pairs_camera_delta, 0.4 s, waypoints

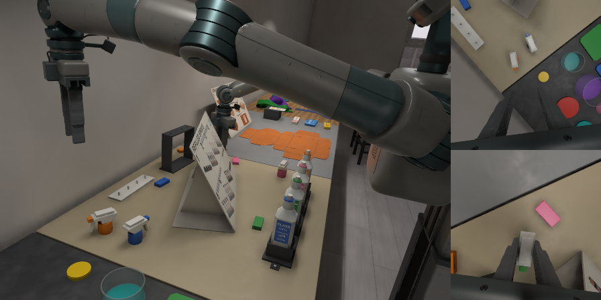R -22 0 1404, -9 93 36, 59 34 -73, 27. L -342 -37 694, -9 93 36, 63 33 -71, 49. Base. Camera 563, 9 -93 -36

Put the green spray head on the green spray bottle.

R: position x=+53 y=-66 z=-78 rotation rx=+3.4 ry=-23.1 rz=-6.7 grip=-10 | L: position x=+0 y=+0 z=+0 rotation rx=+0.1 ry=+0.0 rz=+0.0 | base forward=+0 left=+0 turn_left=+0.0
